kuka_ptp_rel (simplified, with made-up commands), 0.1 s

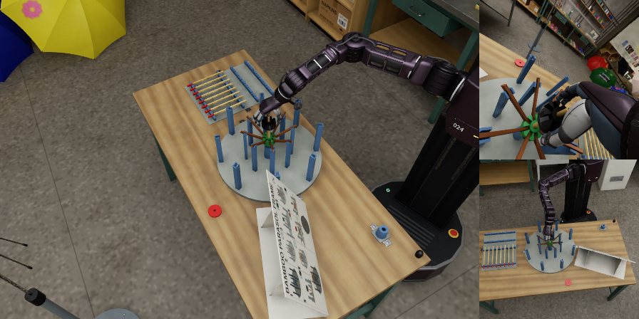R joints 111 83 -116 78 71 -55 40, 479 -566 213, 1 1 -100, 80 -60 0, 64, tips 12 1 104, 20 77 106, 5 78 106, -8 34 54, -18 33 48. Torso joints 661. Base. Camera 1195 81 1310, -38 -45 -81, -71 71 -6

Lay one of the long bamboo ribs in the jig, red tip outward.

PTP_REL {A1 2.38, A2 -0.22, A3 -0.59, A4 -0.22, A5 0.44, A6 -1.67, A7 -0.84}
GRIP(63.3)
